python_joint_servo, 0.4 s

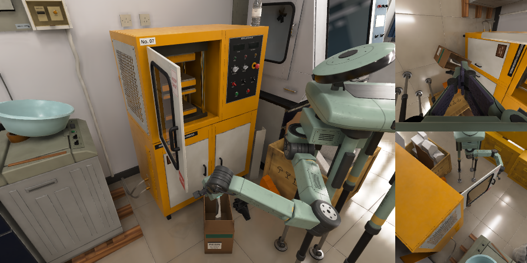R joints -96 82 70 102 67 90 -50, 628 255 908, 28 -47 -84, 57 -62 54, 0. Torso joints 603. Camera 517 884 1600, 19 -84 -51, -98 -21 -2
arm.servo_j([-1.678, 1.438, 1.220, 1.786, 1.168, 1.579, -0.880])
arm.gripper.move(0.000)
torso.move(0.603)

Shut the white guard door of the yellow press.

arm.servo_j([-1.451, 1.508, 1.170, 1.297, 1.119, 1.707, -0.525])
